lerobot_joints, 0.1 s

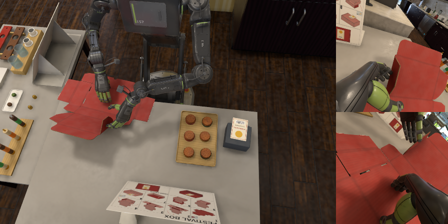R joints -23 32 -5 129 22 -60 9, 325 -233 796, 3 1 -100, 96 27 3, 76, tips 15 1 124, 21 93 125, 4 90 125, -12 94 122, -28 95 107. L joints 56 13 -78 87 29 -43 114, 512 -155 915, -4 -82 -57, -97 -11 22, 71, tips 15 -6 125, 21 -95 124, 4 -88 125, -12 -89 122, -28 -91 109. Torso joints 459. Base. Camera 973 243 2011, -43 -9 -90, -14 99 -4
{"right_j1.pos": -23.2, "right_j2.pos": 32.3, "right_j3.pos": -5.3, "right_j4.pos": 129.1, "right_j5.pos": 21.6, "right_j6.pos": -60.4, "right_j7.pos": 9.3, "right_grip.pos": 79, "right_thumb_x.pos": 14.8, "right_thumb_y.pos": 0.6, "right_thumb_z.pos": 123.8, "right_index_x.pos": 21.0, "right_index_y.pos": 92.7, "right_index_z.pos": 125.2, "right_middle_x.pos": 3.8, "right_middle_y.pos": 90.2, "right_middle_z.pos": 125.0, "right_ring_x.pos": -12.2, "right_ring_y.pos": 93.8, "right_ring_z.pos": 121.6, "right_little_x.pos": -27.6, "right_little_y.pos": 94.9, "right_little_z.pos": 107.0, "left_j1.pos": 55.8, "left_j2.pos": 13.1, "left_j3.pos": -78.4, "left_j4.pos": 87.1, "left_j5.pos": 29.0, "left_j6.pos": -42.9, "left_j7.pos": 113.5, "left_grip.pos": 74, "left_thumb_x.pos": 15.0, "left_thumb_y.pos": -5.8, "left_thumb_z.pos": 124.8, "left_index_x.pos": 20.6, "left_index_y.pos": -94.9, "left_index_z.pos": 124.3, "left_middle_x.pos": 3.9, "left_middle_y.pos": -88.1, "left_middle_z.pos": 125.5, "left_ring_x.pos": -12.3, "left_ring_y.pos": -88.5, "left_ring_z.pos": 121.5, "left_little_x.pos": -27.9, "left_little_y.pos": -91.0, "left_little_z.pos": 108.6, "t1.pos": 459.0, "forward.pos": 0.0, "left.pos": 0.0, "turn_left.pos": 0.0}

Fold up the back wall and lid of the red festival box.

{"right_j1.pos": -22.5, "right_j2.pos": 32.2, "right_j3.pos": -6.6, "right_j4.pos": 126.4, "right_j5.pos": 22.4, "right_j6.pos": -60.5, "right_j7.pos": 8.7, "right_grip.pos": 86, "right_thumb_x.pos": 15.7, "right_thumb_y.pos": 0.8, "right_thumb_z.pos": 123.8, "right_index_x.pos": 20.9, "right_index_y.pos": 92.0, "right_index_z.pos": 125.3, "right_middle_x.pos": 5.8, "right_middle_y.pos": 104.7, "right_middle_z.pos": 126.6, "right_ring_x.pos": -12.3, "right_ring_y.pos": 94.5, "right_ring_z.pos": 121.6, "right_little_x.pos": -27.5, "right_little_y.pos": 95.2, "right_little_z.pos": 107.5, "left_j1.pos": 51.4, "left_j2.pos": 13.0, "left_j3.pos": -77.3, "left_j4.pos": 96.0, "left_j5.pos": 14.0, "left_j6.pos": -50.6, "left_j7.pos": 121.9, "left_grip.pos": 68, "left_thumb_x.pos": 15.2, "left_thumb_y.pos": -6.0, "left_thumb_z.pos": 125.1, "left_index_x.pos": 21.8, "left_index_y.pos": -83.4, "left_index_z.pos": 126.0, "left_middle_x.pos": 3.9, "left_middle_y.pos": -88.2, "left_middle_z.pos": 125.5, "left_ring_x.pos": -12.3, "left_ring_y.pos": -89.2, "left_ring_z.pos": 121.5, "left_little_x.pos": -27.8, "left_little_y.pos": -91.8, "left_little_z.pos": 108.6, "t1.pos": 459.4, "forward.pos": 0.0, "left.pos": -0.1, "turn_left.pos": 0.0}
